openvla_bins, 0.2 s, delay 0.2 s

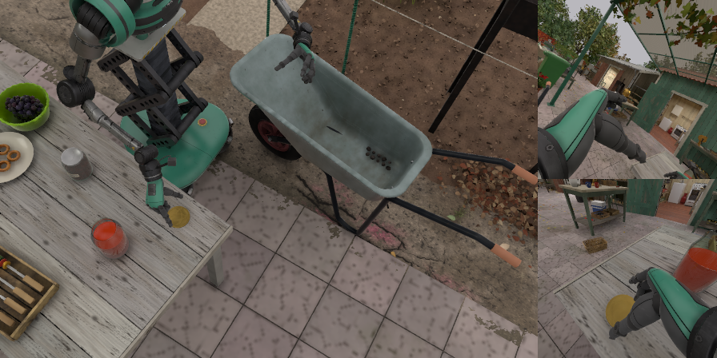R -326 108 1699, 46 51 72, -24 86 -46, 66, tips 15 -9 124, 15 102 125, 6 43 74, -10 40 66, -21 39 60. L 73 -363 1651, -61 73 -31, -72 -34 61, 96, tips 15 12 123, 21 -106 124, 4 -106 125, -13 -107 122, -28 -104 102. Camera 2331, 5 -46 -89

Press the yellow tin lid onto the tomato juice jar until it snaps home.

129 134 138 128 128 128 176 128 128 128 128 128 128 128 128 128 128 128 128 128 128 128 128 128 128 128 128 128 255 128 128 128 128 128 128 128 128 128 128 128 128 128 128 128
